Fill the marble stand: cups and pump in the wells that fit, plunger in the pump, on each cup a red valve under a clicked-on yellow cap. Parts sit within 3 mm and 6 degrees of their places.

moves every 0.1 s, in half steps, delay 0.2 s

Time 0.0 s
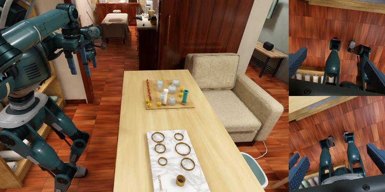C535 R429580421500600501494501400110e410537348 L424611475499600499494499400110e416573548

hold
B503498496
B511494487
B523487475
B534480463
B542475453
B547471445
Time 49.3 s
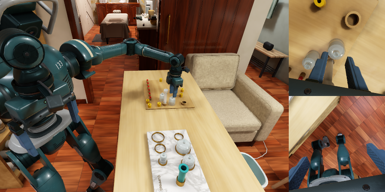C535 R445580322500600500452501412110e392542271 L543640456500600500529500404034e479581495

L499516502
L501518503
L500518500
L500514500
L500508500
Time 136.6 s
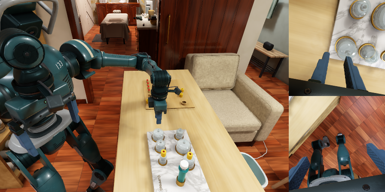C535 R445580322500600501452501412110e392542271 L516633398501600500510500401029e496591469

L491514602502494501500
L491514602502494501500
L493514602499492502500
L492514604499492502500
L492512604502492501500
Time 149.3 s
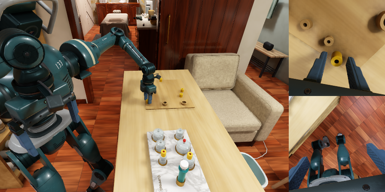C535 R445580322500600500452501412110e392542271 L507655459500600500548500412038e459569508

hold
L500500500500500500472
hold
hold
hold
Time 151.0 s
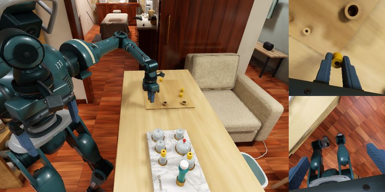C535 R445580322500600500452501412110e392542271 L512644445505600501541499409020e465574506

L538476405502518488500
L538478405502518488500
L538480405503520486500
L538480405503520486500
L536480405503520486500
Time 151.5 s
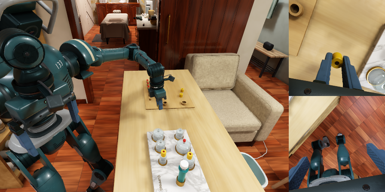C535 R445580322500600500452501412110e392542271 L522637420516599502524498403020e483588490

L536480405501520487500e546508419
L538482405501520487500
L539484404503520486500
L536490405503518486500
L534498410502516488500
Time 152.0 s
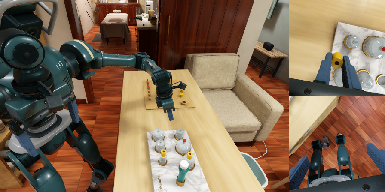C535 R445580322500600500452501412110e392543271 L534631391528596500503499400020e499593462

L531504420501512492500
L525510435500508496500
L519516451
L511516470
L506514483
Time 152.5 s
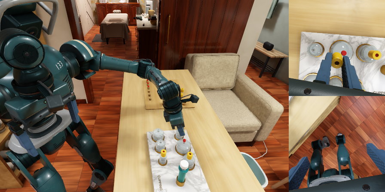C535 R445580322500600500452501412110e392542271 L541632372534594498493501400020e502594445

hold
L501504498
hold
hold
hold
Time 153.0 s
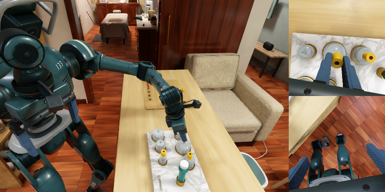C535 R445580322500600500452501412110e392543271 L542635369534594498494500400020e502595441

L501504503
L502510505
L503514503
L504514501
L502510501
L498506499
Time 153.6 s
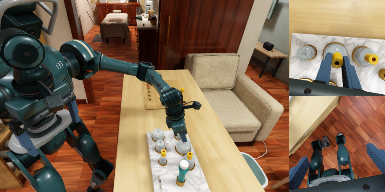C535 R445580322500600500452501412110e392543271 L543637369534594498494500400020e502596441

L496502500
L494502500
L497506501
L500508500
L504506500
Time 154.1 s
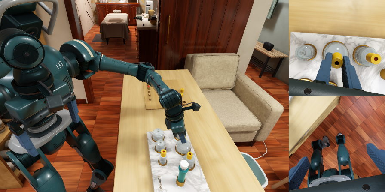C535 R445580322500600500452501412110e392543271 L542639369534594498494500400020e502596441

L507504498499500502500
L504504500500500511500
L504506500502500522500
L504506501502498529500
L504506501504498529500e502486471
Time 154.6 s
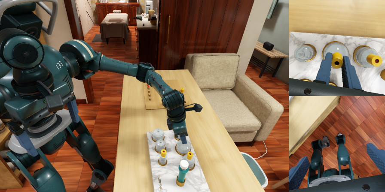C535 R445580322500600500452501412110e392543271 L543640369528596498494500400020e502597441

L504502501503500531500
L503502499502500529500
L501500498500500517500
L500500500
hold
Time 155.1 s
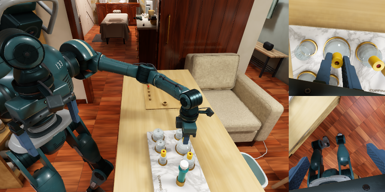C535 R445580322500600500452501412110e392542271 L543641369501600500494500400020e502594432

hold
L498506499
L498510499
L498514499
L498518499
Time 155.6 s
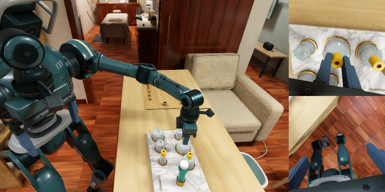C535 R445580322500600500452501412110e392542271 L543642369500600500494500400020e502594432

L497528501
L499534502
L498534499
hold
hold
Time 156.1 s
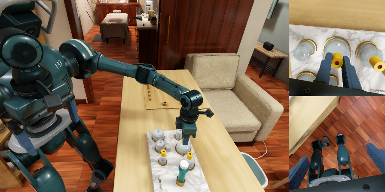C535 R445580322501600500452501412110e392542271 L543642369501600499494499400020e502595432

L497524501
L497512501
L497502501
L498494499
L498492499
hold
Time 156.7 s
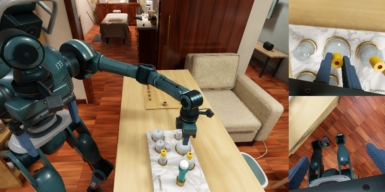C535 R445580322500600500452501412110e392542271 L543642369501600499494499400020e502595432

hold
L500498500
hold
hold
hold
L500504500
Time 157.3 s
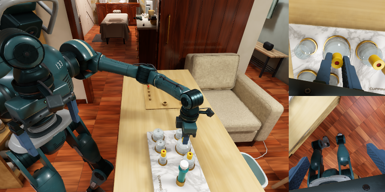C535 R445580322500600500452501412110e392542271 L543641369500600500494500400020e502594432

L500508500
L500508500
L500504500500500500512
hold
hold
hold
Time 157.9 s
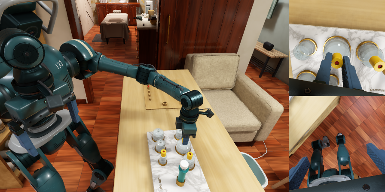C535 R445580322500600500452501412110e392542271 L543642369500600500494500400024e502595432

L500496500
L500478500
L499460504
L493458525
L487466551502498501500
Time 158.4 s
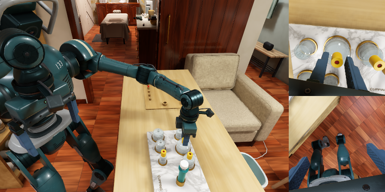C535 R445580322500600500452501412110e392542271 L543639369500600500494500400032e502593432

L482478576501494503500
L476488591499492502500e493500596
L473496599499492502500
L472500601499490502500
L474506601499490502500
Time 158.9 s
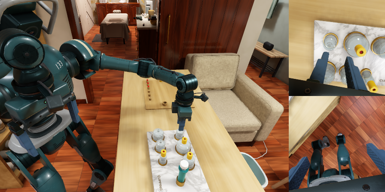C535 R445580322500600501452501412110e392542271 L539632385500600500497500400032e502592448

L474510601502492501500
L472512601502492501500
L475512600499490502500
L475512600499490502500
L475514600499492502500
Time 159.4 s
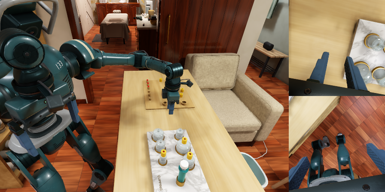C535 R445580322500600501452501412110e392542271 L531633415501600500507500400032e490591480

L473514599499492502500
L472512601501490503500
L474512601502490501500
L475514600500492500500
L473514599499492502500
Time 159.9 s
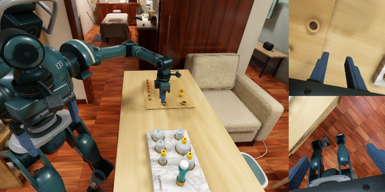C535 R445580322500600501452501412110e392542271 L525636440500600500515500401032e476583497

L473512599499490502500
L474512601500490500500e434450528
L474510601500492500500
L475512600500492500500
L474516597502492501500
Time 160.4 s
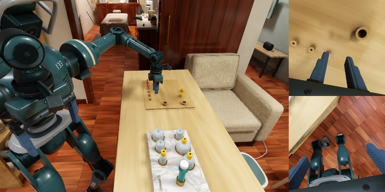C535 R445580322500600501452501412110e392542271 L517640470500600500524500403032e454565510

L476516591502494501500
L479516584500496500500
L483518568
L486518553
L492518533
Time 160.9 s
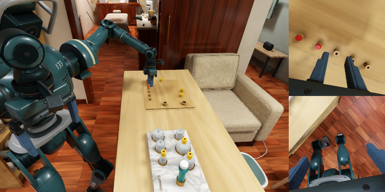C535 R445580322500600501452501412110e392542271 L511643493500600500529500404032e445559511

L494516517
L498510506
hold
hold
hold
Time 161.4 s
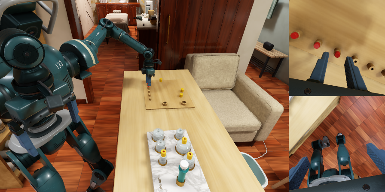C535 R445580322500600500452501412110e392542271 L509648501501600500529500404032e443558512

L501506498
L501514498
L500518500
L500514500
L501510498
L500506500
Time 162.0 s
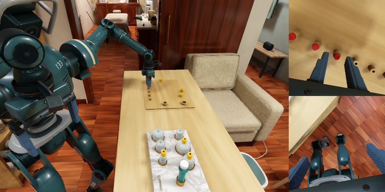C535 R445580322500600500452501412110e392542271 L509650501500600500529500404032e444559511

L500504500
hold
hold
L500500500500500500476
hold
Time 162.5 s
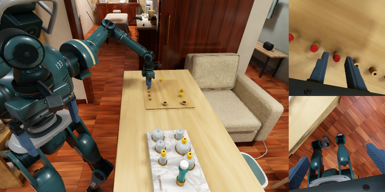C535 R445580322500600500452501412110e392542271 L509652501501600500529500404032e445559511

hold
hold
hold
hold
L500496500500500500496
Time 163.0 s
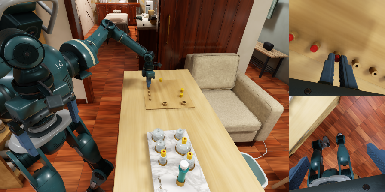C535 R445580322500600500452501412110e392542271 L509652501501600500529500404011e445559511

L500474500500500500504
L501452496
L502452473
L504462446
L507470419499502502500
L508476400499504502500e524516498
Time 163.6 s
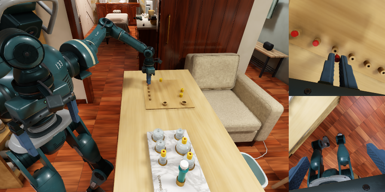C535 R445580322500600500452501412110e392542271 L509644498501600500529500404011e442557511

L506482393500506500500e533528498
L507484391
L507486391500504500500
L507488391500504500500
L509488392500504500500
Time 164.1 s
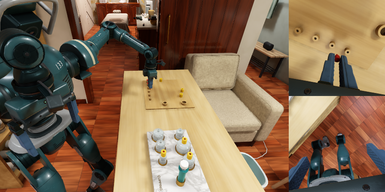C535 R445580322500600500452501412110e392542271 L511637472500600500526500403011e450562511

L509488392498506499500
L507488391
L507486391500504500500
L507486391500504500500
L507486391501504498500
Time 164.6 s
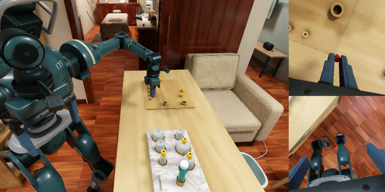C535 R445580322500600500452501412110e392542271 L513634443500600500522500402011e469577503

L508486394501506498500e570546418
L506486393e566530410
L507488391498504499500e559528401
L507490391498504499500e552512402
L507494391500504500500e546496402
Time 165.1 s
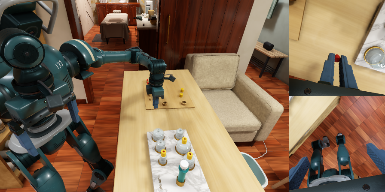C535 R445580322500600500452501412110e392542271 L515630413500600500518500402011e489591481

L508498394501506498500e540480406
L506502400e530486411
L506506406e519498415
L506514423
L505518442
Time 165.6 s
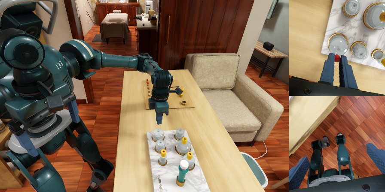C535 R445580322500600500452501412110e392542271 L517630381500600501514501401011e502591450

L502518462
L500514478
L501508492
hold
hold
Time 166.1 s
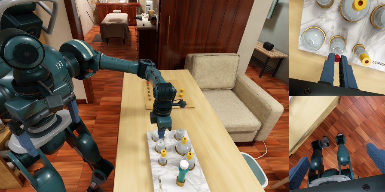C535 R445580322500600500452501412110e392542271 L517633369500600500514500401011e502593441

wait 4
L499500502
hold
hold
hold
L502506501
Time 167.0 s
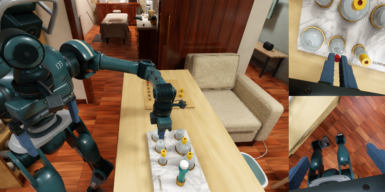C535 R445580322500600500452501412110e392542271 L517634369500600500514500401011e502593441

L504512501
L502514501
L500512500
L501512498
L500512500
L500508500
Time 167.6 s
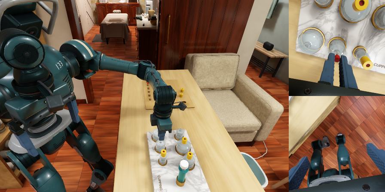C535 R445580322500600500452501412110e392542271 L518636370500600500514500401011e502594441

hold
hold
hold
L500506500
L500512500
L500510500
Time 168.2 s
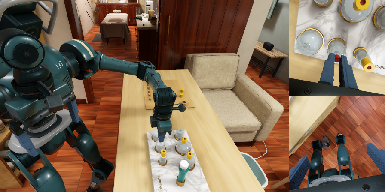C535 R445580322500600500452501412110e392542271 L518638370500600500514500401011e502595442

L500504500500502500513
hold
hold
hold
hold
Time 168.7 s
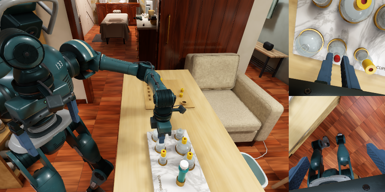C535 R445580322500600500452501412110e392542271 L518640370500600500513500401021e502595442

L500490500
L501480503500500500514
L510472523500498500500
L520472548
L530476573500496500500
